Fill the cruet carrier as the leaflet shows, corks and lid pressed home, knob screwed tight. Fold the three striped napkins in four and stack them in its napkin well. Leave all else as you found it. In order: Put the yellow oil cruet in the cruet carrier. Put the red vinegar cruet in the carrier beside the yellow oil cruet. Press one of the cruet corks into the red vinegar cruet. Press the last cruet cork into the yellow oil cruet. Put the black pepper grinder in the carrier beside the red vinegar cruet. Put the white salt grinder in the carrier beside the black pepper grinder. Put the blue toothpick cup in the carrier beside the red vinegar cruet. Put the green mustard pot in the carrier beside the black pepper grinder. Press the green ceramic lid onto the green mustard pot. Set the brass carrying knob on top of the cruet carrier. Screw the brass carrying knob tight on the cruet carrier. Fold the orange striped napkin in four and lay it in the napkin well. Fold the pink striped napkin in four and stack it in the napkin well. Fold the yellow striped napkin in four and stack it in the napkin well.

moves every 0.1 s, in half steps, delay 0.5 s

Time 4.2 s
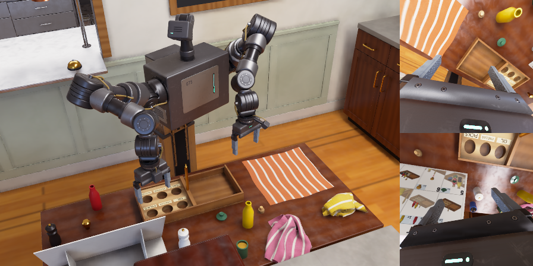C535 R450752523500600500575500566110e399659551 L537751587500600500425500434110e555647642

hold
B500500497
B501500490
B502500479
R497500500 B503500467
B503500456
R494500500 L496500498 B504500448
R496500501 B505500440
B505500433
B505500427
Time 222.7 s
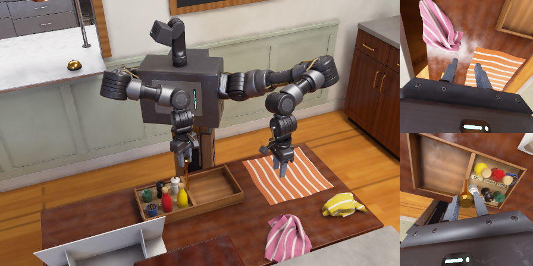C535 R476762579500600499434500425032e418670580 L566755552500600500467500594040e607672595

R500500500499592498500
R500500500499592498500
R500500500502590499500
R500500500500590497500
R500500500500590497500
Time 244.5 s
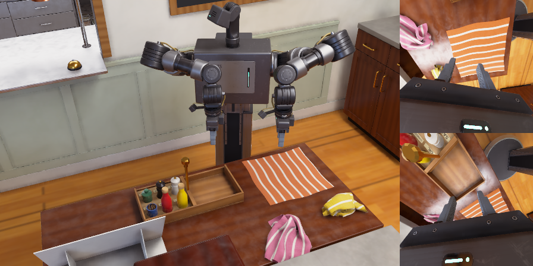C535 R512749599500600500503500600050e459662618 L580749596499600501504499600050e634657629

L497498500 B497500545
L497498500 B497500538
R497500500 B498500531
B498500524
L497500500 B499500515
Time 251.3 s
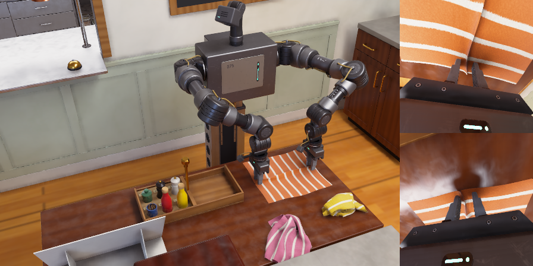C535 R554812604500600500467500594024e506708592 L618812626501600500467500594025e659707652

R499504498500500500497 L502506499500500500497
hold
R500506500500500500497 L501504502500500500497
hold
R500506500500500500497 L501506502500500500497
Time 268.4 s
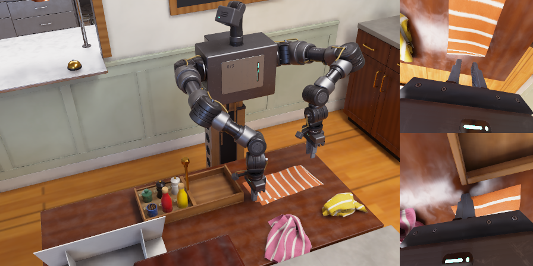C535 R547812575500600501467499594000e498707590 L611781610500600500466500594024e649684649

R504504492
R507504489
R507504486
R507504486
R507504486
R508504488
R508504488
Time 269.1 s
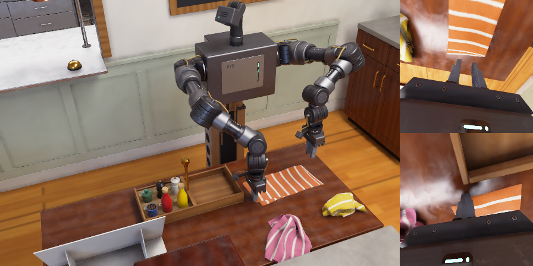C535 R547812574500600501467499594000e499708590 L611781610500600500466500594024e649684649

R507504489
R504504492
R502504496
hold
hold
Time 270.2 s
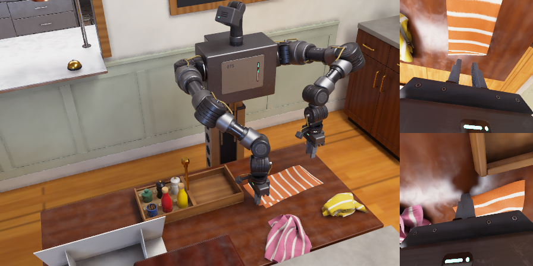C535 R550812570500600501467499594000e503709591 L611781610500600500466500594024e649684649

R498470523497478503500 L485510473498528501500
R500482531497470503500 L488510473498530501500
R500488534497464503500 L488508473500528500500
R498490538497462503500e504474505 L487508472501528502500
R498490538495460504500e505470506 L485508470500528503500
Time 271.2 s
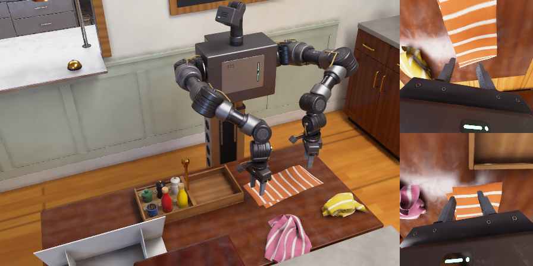C535 R550799577498600497441501581050e501695592 L606785599498600501505499600050e639687642

R500490537495462504500 L487508472501530502500
R500492537495462504500 L487508472498528501500
R500492537497462503500 L487510472498528501500e473516486
R500492537497462503500 L485510473498528501500e473518486
R504492536496462501500 L485510476501528502500e470518486
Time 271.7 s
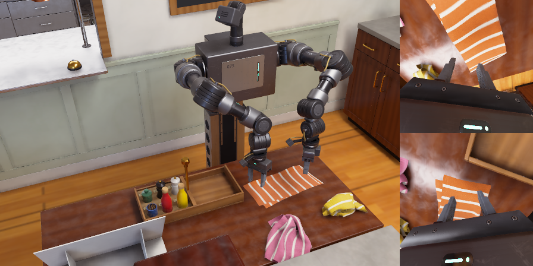C535 R549797586497600492419502558050e503690594 L603787592497600501529499596050e632688638

R510494533494460502500 L484510482501528502500e474520488
R519498529494460502500 L482512489501530502500e478522490
R528504524496462501500 L480514496501530502500
R535506523497462500500 L477516498501528502500
R537508521496462498500 L477516498501528502500
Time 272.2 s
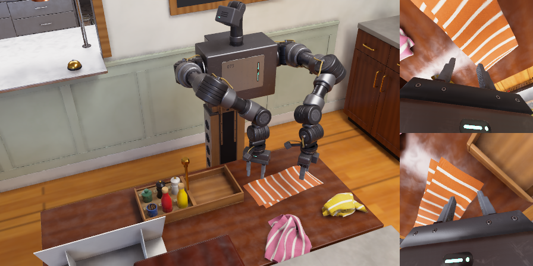C535 R550795595497599488404501530050e506686596 L599790586496600502551500586050e625692635

R535508520494462500500 L476516499501528502500
R537508521494462500500 L477514501501528502500
R537508521494462500500 L479514503501528502500e485516495
R538508523496462498500e517520504 L479516503501528502500e485522492
R542508522496464498500e518522503 L481520503500524500500e488524495
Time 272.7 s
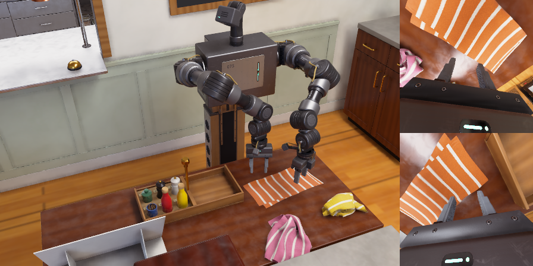C535 R555795601501599483400501497050e512685598 L594793584496600505570499571050e619696633

R545508522496470498500 L483522499500520500500e485522495
R545512519496480498500 L490528501500512500500e489528496
R542518519499488498500e529532509 L496532501e495532497
R529530512e514546498 L500536500
R514542504500498500500e508556494 L500538500
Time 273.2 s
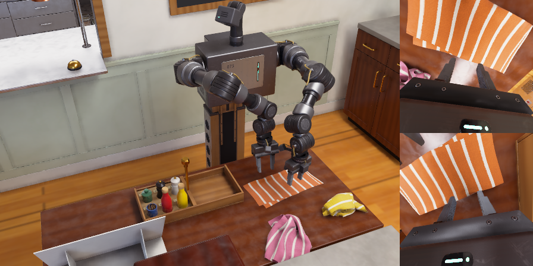C535 R564797606508598481406501466050e518688600 L589797584496600507585500553050e614700631

R503546500e499562490 L499536498
R500544500e492560488 L497532500
R498534501e492548491 L498526501
R500524500e502526499 L501518502
Re504510502
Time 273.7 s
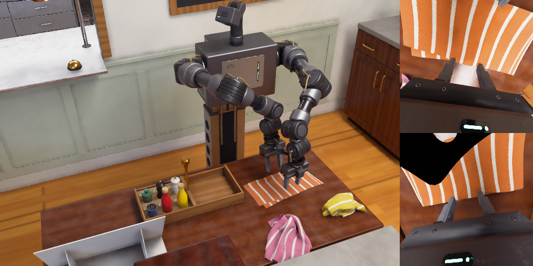C535 R574802610511597480411501454050e524697602 L588804584496600507588500547050e612707631

hold
hold
hold
hold
R500502500 L500502500
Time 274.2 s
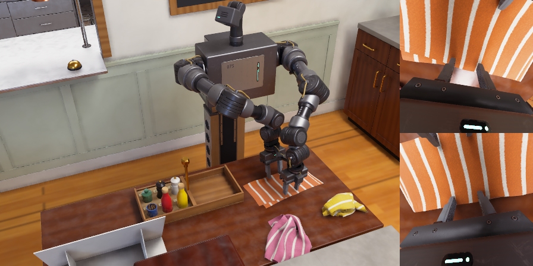C535 R574811610511597480411501454050e524706601 L587810584497600507588500547050e611711630

R500504500 L500504500
R500506500 L498506501
R500506500 L498508501
R502506499 L498508501
R502506499 L500508500
L500508500
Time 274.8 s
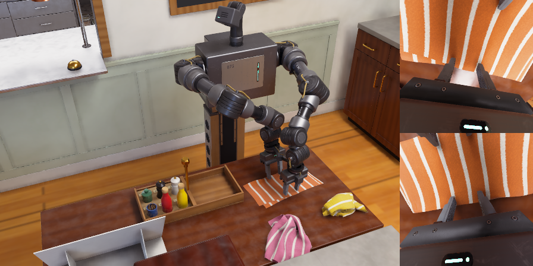C535 R574811610511597480411501454050e523706600 L587811584497600507588500547050e611711630

hold
hold
hold
hold
hold
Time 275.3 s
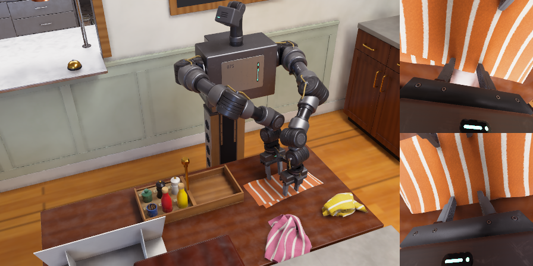C535 R574812610511597480411500454050e524707601 L587812584497600507588500547050e611712630

R500506497502500499497 L500506500501502502497
R500506497502500499496
R502506499500500500508 L501508502501500502497
R502506499500500500497
L500506500502500499497
hold
R500506500502500499497 L500508500500500500497
hold
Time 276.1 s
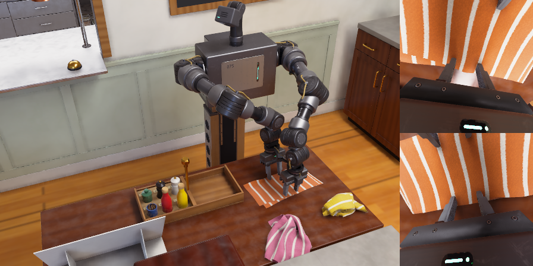C535 R574812610511597480411500454046e524707601 L587812584496600507589500546045e611712630

R502506499500500500497 L501506502501500502497
hold
R502506499500500500497 L500506500503500500497
L500508500
R499506498502500499497 L500508500500500500497
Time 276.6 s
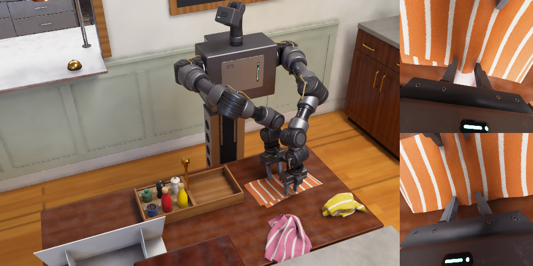C535 R574812610511597480411501454041e524707600 L587812584497600506589500546039e611712630

hold
R502506499500502500497 L501508502500500500497
L501506502
R502506499500500500497 L500506500503500500497
hold
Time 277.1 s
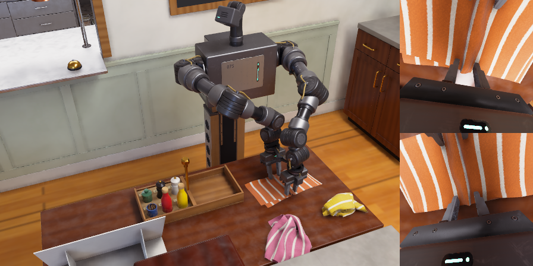C535 R574812610511597480411500454032e524707601 L587812584496600507589500546031e611712630

R499506498502500499497 L500508500501500502497
hold
R502508499500500500497 L501508502500500500497
R502506499
R502506499501500502497 L500506500500500500497
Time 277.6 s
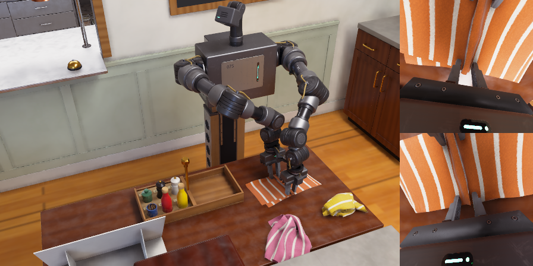C535 R574812610511597480411500454027e524707601 L587812584497600507589500546025e611713630

hold
R502506499502500499497 L501508502503500500497
hold
R499506498500500500497 L501506502502500499497
hold
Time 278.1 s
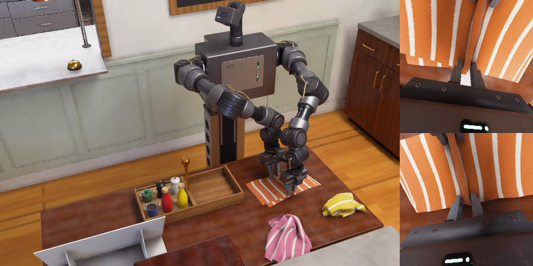C535 R574812610511597479411500454018e524707601 L587812584497600507589500546017e611712630

R502508499500500500497 L503508500500498500497
hold
R500506500
L503508500501500502496
L503508500501500502508
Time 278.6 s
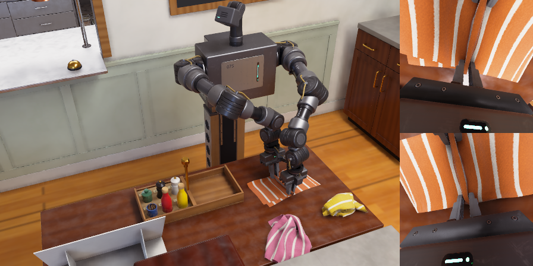C535 R574812610511597480411501454014e524707601 L587812584497600507589499546012e611712630

hold
hold
hold
hold
R502506499501500502496 L501508502502500499504
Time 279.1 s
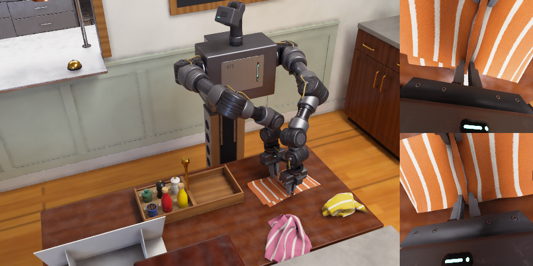C535 R574812610511597480411501454012e523707600 L587812584496600507589500547010e611712630

hold
hold
hold
hold
R500506500500500500497
hold
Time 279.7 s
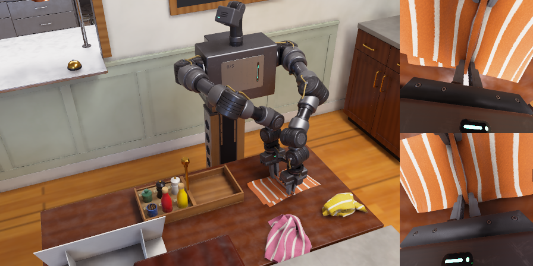C535 R574812610511597480411500454010e524707601 L587812584497600507589500546011e611712630

hold
R500500500 L503500500
R500490500 L503490500
R500472497500502500497 L502474499
R500456500 L500456500
R498446501500500500500 L500446503
R498444501 L500442503501500502500
R498442501501498502500 L500442500
R499444498501496502500 L502444499503498500500
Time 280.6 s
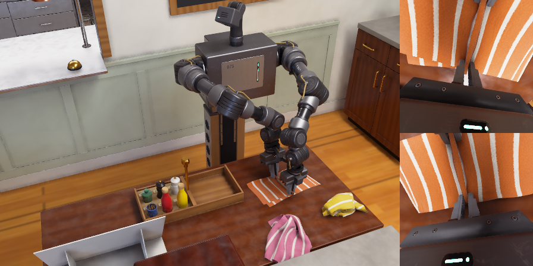C535 R574811610511597480411500454009e523705600 L587811584497600507589500546010e612711630

R497442497501494502500 L502442499500496500500
R495444497500494500500e487450503 L503442500500492500500
R496444498500492500500 L504442502500492500500
R497444497500492500500 L504442502500492500500
R496444495500492500500 L503444500500492500500
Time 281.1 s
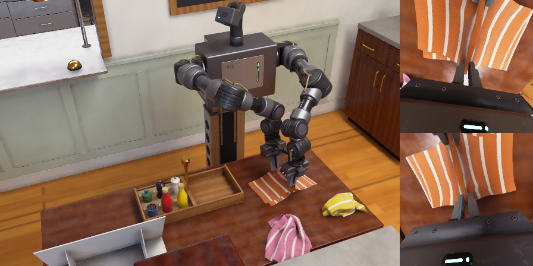C535 R574798610510597480411500454009e521695600 L587798584496600508588500547010e614701631

R496442495500490500500 L504444499500490500500
R495444494500486500500 L504446502502486499500
R491446489500480500500 L507444505500480500500
R488448486501472502500 L510446505500472500500
R487450482501468502500 L511448507500468500500
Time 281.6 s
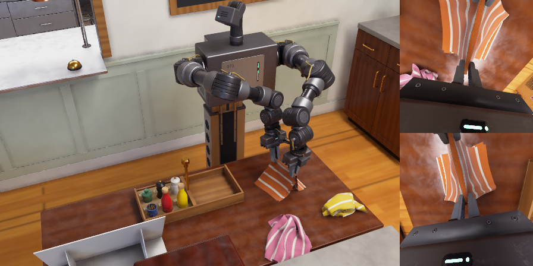C535 R573784609511598481414500448009e517684601 L588784584496600507586500552010e616692633

R487450482500466500500 L511452507501466502500e514464514
R486454483500468500500 L511454507500466500500e514460517
R488464486500474500500 L510464505500474500500e512470514
R492476491500482500500 L504476505500482500500e506484508
R496488495500490500500 L504488502
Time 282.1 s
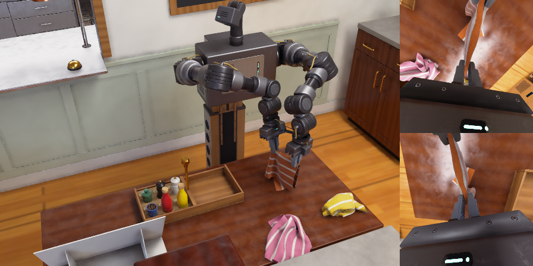C535 R571771607514598483424500435009e509675601 L590771585495600507576500565010e619685635

hold
hold
L500500500
hold
hold
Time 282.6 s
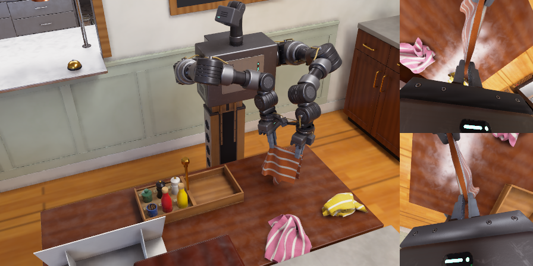C535 R568762603517598486440500420009e501670600 L592762586493600505560500580010e622678638

hold
hold
hold
R500500500
hold
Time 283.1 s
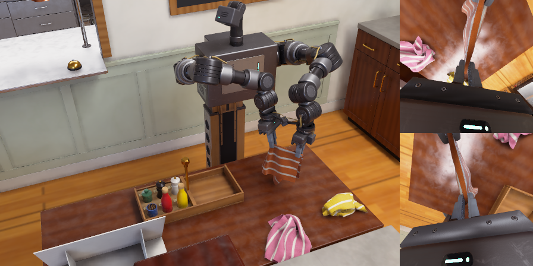C535 R568762603518598487440500420009e501670600 L592762586493600506560500580010e622678638

hold
hold
hold
hold
hold
R498500501500500500495 L500500500500500500490
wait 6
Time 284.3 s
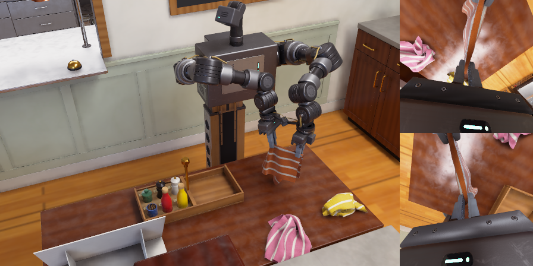C535 R568762603518598487440500420007e501670600 L592762586493600506560500580010e622678638

hold
R500500500500500500540
R500500500500500500540
R500500500500500500540
R500500503500500500539
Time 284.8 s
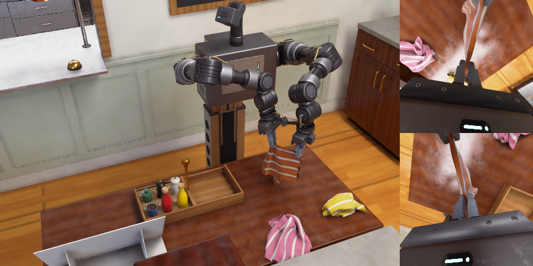C535 R568762603518598487440500420007e501670600 L592762586493600506560500580009e622678638

hold
R500498500
hold
hold
hold
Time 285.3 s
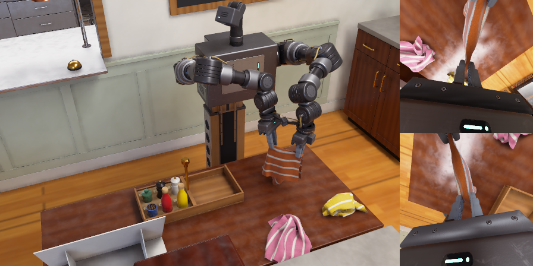C535 R568762603518598487440500420033e501670600 L592762586493600506560500580009e622678638

hold
hold
hold
hold
hold
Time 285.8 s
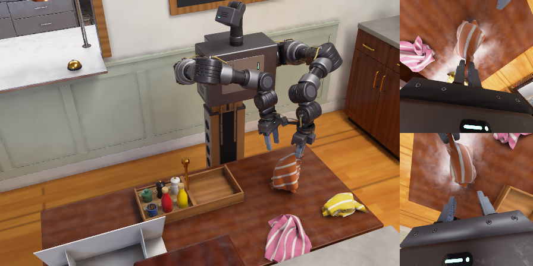C535 R568762603518598487440500420050e501670600 L592762586493600506560500580009e622678638

hold
hold
hold
hold
R498494501 L500498500
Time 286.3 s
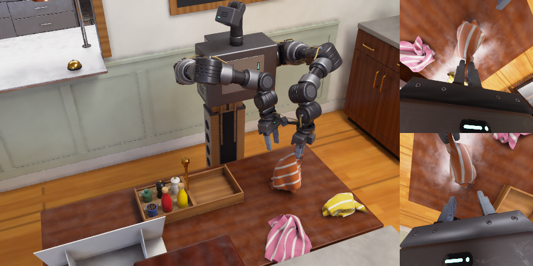C535 R568762603518598487440500420050e501670600 L592762586493600506560500580009e622678638

R497486503
R495474504500502500500 L500494500
R491466505500504500500 L498492501
R485466504501510502500 L498490501
R479474503504518502500 L500492500
